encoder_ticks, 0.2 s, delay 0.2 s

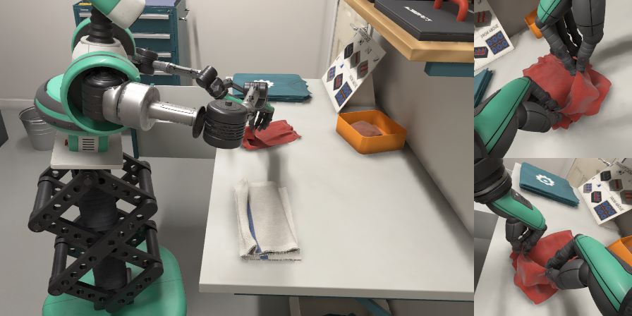R joints 91 32 -93 96 80 -42 22, 515 55 879, -12 18 -98, 67 74 6, 0, tips 16 43 124, 22 53 126, 5 52 124, -13 47 121, -27 49 110. L joints 49 55 -57 123 33 -68 63, 488 135 832, 2 -14 -99, -100 4 -2, 0, tips 17 -38 125, 22 -52 126, 1 -51 125, -12 -47 122, -28 -49 109. Torso joints 221. Base. Camera 105 -1181 1520, 24 83 -51, 96 -26 2
3084,2410,990,3143,2960,1570,2296,0,16,43,124,22,53,126,5,52,124,-13,47,121,-27,49,110,2606,2677,1398,3446,2429,1272,2764,0,17,-38,125,22,-52,126,1,-51,125,-12,-47,122,-28,-49,109,221,0,0,2048

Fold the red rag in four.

3080,2411,989,3146,2957,1572,2304,0,21,82,99,18,24,112,5,42,119,-13,47,121,-27,49,110,2600,2679,1396,3443,2425,1283,2761,0,21,-84,98,18,-24,111,5,-38,118,-12,-47,122,-28,-50,109,221,0,0,2048
